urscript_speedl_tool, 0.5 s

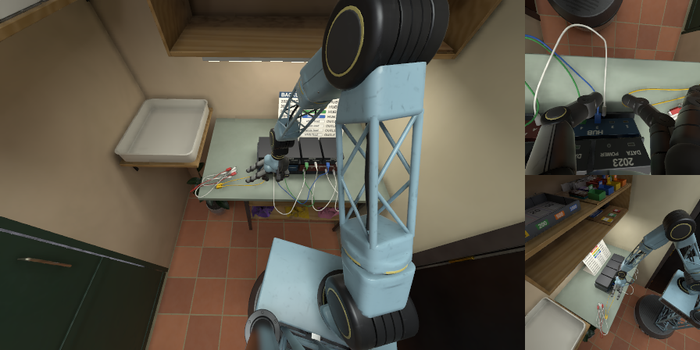R 52 793 504, -8 100 -3, -100 -8 2, 32, tips 0 -29 176, 30 123 158, 0 27 178, -30 125 157. Base. Camera 899, 0 83 55, 100 0 0

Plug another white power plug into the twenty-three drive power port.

speedl(in_tool([0.029, -0.030, 0.086, 0.08, -0.06, 0.00]), a=5)
rq_move(183)
set_thumb([0.000, -0.009, -0.036])
set_index([0.000, 0.000, 0.000])
set_middle([0.000, 0.007, -0.037])
set_ring([0.000, 0.000, 0.000])
set_base([0.000, 0.000, 0.000])
